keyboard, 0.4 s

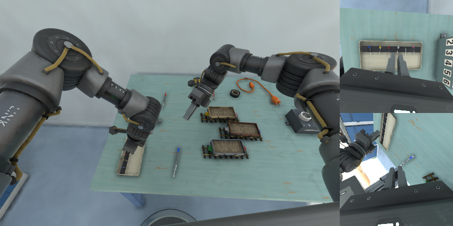R 74 494 394, -53 67 -52, 48 74 47, 9. L -176 600 312, -37 92 14, 27 -4 96, 8. Base. Head -6 50. Camera 1484, 0 76 64, 100 0 0

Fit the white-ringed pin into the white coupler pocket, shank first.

L> a6 f34 w8 k2 j1
